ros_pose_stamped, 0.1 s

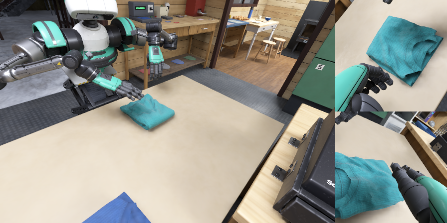R 501 -120 914, 7 13 -99, 65 74 15, 30, tips 55 104 74, 27 145 95, 4 153 102, -18 145 98, -40 123 85. L 404 144 935, -25 3 -97, -88 41 24, 75, tips 15 -2 124, 21 -92 125, 4 -92 125, -13 -92 122, -28 -94 108. Base. Camera 1045 -430 1331, -51 61 -61, 71 69 9
right_pose: {position: {x: 0.5015, y: -0.1196, z: 0.9144}, orientation: {x: 0.351, y: 0.933, z: 0.074, w: 0.011}}
right_gripper: {position: 0.0305}
right_thumb: {thumb_x: 0.0554, thumb_y: 0.1039, thumb_z: 0.0742}
right_index: {index_x: 0.0268, index_y: 0.1454, index_z: 0.0949}
right_middle: {middle_x: 0.0044, middle_y: 0.1534, middle_z: 0.1018}
right_ring: {ring_x: -0.0181, ring_y: 0.1446, ring_z: 0.0976}
right_little: {little_x: -0.0399, little_y: 0.1226, little_z: 0.0848}
left_pose: {position: {x: 0.4044, y: 0.1441, z: 0.9349}, orientation: {x: 0.537, y: -0.834, z: -0.082, w: 0.095}}
left_gripper: {position: 0.0747}
left_thumb: {thumb_x: 0.0146, thumb_y: -0.0020, thumb_z: 0.1241}
left_index: {index_x: 0.0211, index_y: -0.0917, index_z: 0.1251}
left_middle: {middle_x: 0.0038, middle_y: -0.0917, middle_z: 0.1251}
left_ring: {ring_x: -0.0126, ring_y: -0.0924, ring_z: 0.1216}
left_little: {little_x: -0.0280, little_y: -0.0936, little_z: 0.1077}
base: {forward: 0.0000, left: 0.0000, turn_left: 0.000}

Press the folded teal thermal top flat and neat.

right_pose: {position: {x: 0.4869, y: -0.1374, z: 0.9224}, orientation: {x: 0.384, y: 0.922, z: 0.049, w: 0.007}}
right_gripper: {position: 0.0301}
right_thumb: {thumb_x: 0.0550, thumb_y: 0.1040, thumb_z: 0.0742}
right_index: {index_x: 0.0268, index_y: 0.1452, index_z: 0.0956}
right_middle: {middle_x: 0.0044, middle_y: 0.1531, middle_z: 0.1023}
right_little: {little_x: -0.0400, little_y: 0.1226, little_z: 0.0848}
left_pose: {position: {x: 0.4044, y: 0.1440, z: 0.9349}, orientation: {x: 0.537, y: -0.834, z: -0.082, w: 0.095}}
left_gripper: {position: 0.0745}
left_thumb: {thumb_x: 0.0147, thumb_y: -0.0025, thumb_z: 0.1241}
left_index: {index_x: 0.0211, index_y: -0.0915, index_z: 0.1250}
left_middle: {middle_x: 0.0038, middle_y: -0.0915, middle_z: 0.1251}
left_ring: {ring_x: -0.0125, ring_y: -0.0917, ring_z: 0.1216}
left_little: {little_x: -0.0280, little_y: -0.0937, little_z: 0.1077}
base: {forward: 0.0001, left: 0.0000, turn_left: 0.000}
